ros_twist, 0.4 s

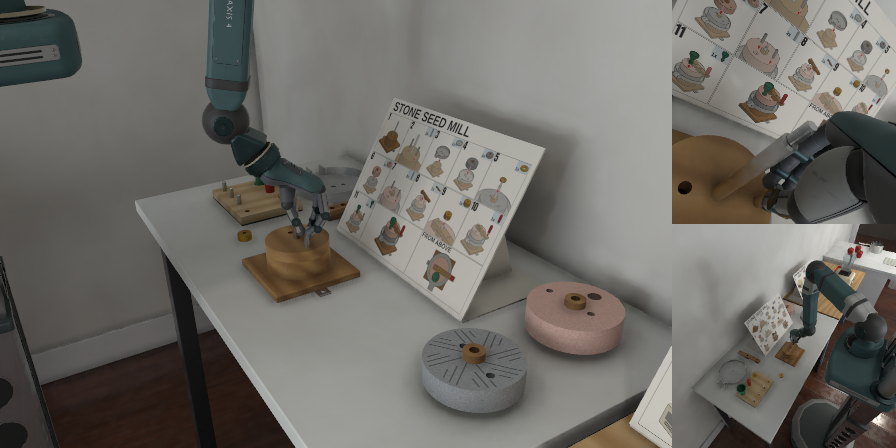R 443 -177 107, 0 0 -100, 89 -45 0, 0, tips 15 40 125, 25 55 126, 6 55 125. Base. Camera 16 -1100 579, 43 80 -42, 87 -49 -5

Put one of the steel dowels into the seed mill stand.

twist: {linear: {x: -0.002, y: -0.002, z: -0.030}, angular: {x: 0.00, y: 0.00, z: 0.00}}
gripper: {position: 0.000}
thumb: {thumb_x: 0.000, thumb_y: 0.000, thumb_z: 0.000}
index: {index_x: 0.000, index_y: 0.000, index_z: 0.000}
middle: {middle_x: 0.000, middle_y: 0.000, middle_z: 0.000}
cmd_vel: {linear: {x: 0.000, y: 0.000}, angular: {z: 0.000}}
